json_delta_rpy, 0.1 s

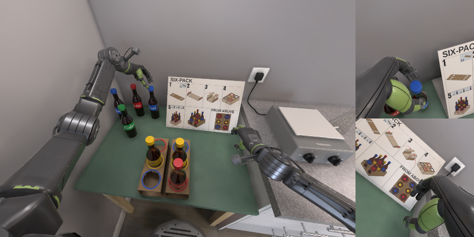R 487 -218 133, 47 6 -88, 87 11 47, 44, tips 15 17 124, 24 76 125, 6 76 125, -10 40 66, -22 39 60. L 708 228 265, 1 -45 -89, -100 -3 0, 44, tips 15 -18 125, 24 -76 125, 6 -76 125, -10 -40 66, -22 -39 60. Base. Head 6 45. Camera 105 8 625, 70 8 -71, 11 -99 0

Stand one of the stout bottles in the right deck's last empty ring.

{"right": {"grip": 0.45}, "left": {"position": {"x": 7.1, "y": 2.7, "z": -1.8}}}
